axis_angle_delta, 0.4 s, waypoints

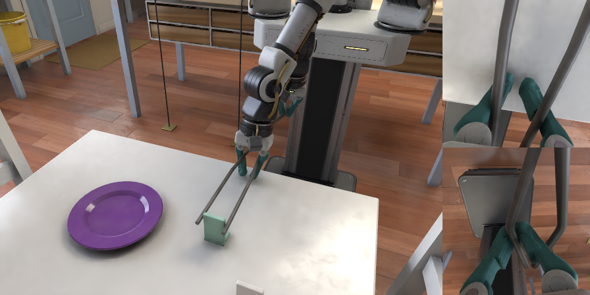R 279 -54 769, -6 -9 -99, 27 -96 7, 0. L 538 -69 750, 27 -3 -96, 1 -100 3, 8. Camera 1098 109 1227, -75 -33 -58, -39 92 -1

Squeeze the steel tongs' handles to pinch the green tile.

right position: -0.1 0.0 0.0
left position: 0.0 -0.1 0.1; rotation: -0.37 0.05 -0.93 0.1; gripper: 0.7
